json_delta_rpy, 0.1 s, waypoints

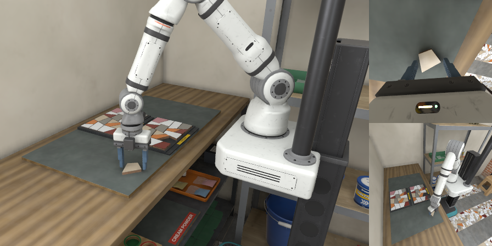R 415 282 36, 0 0 -100, -94 -34 0, 67. Base. Camera -115 985 573, 41 -82 -40, -89 -46 4

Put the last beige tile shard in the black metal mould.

{"arm": {"position": {"x": 0.0, "y": 0.2, "z": -4.7}, "rotation": {"roll": 0.0, "pitch": 0.1, "yaw": -0.1}, "grip": 0.47}, "base": {"forward": 0.6, "left": 0.0, "turn_left": 0.0}}
